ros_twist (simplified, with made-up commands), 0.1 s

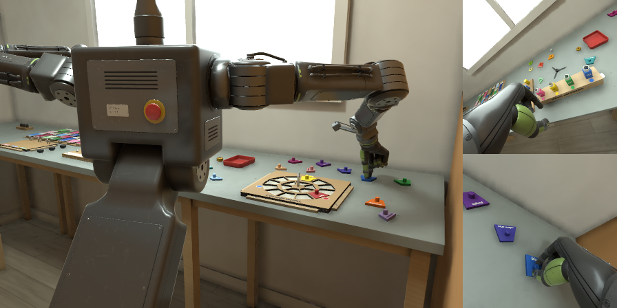R 549 -529 24, 1 0 -100, 86 -51 1, 1, tips 15 35 125, 16 59 126, 7 43 75, -10 40 66, -21 39 60. L 349 339 220, 0 0 -100, -100 1 0, 13, tips 15 -27 124, 15 -66 126, 6 -43 74, -10 -40 66, -21 -39 59. Base. Camera -689 -382 372, 94 26 -23, 27 -96 0

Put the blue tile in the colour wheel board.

right_twist: {linear: {x: 0.000, y: 0.000, z: 0.000}, angular: {x: 0.00, y: 0.00, z: 0.00}}
right_gripper: {position: 0.000}
right_thumb: {thumb_x: 0.000, thumb_y: 0.021, thumb_z: -0.010}
right_index: {index_x: 0.004, index_y: -0.021, index_z: -0.010}
right_middle: {middle_x: 0.000, middle_y: 0.000, middle_z: -0.010}
right_ring: {ring_x: 0.000, ring_y: 0.000, ring_z: -0.015}
right_little: {little_x: 0.005, little_y: 0.000, little_z: -0.011}
left_twist: {linear: {x: 0.000, y: 0.000, z: 0.000}, angular: {x: 0.00, y: 0.00, z: 0.00}}
left_gripper: {position: 0.013}
left_thumb: {thumb_x: 0.000, thumb_y: 0.000, thumb_z: 0.000}
left_index: {index_x: 0.000, index_y: 0.000, index_z: 0.000}
left_middle: {middle_x: 0.000, middle_y: 0.000, middle_z: 0.000}
left_ring: {ring_x: 0.000, ring_y: 0.000, ring_z: 0.000}
left_little: {little_x: 0.000, little_y: 0.000, little_z: 0.000}
cmd_vel: {linear: {x: 0.000, y: 0.000}, angular: {z: 0.00}}
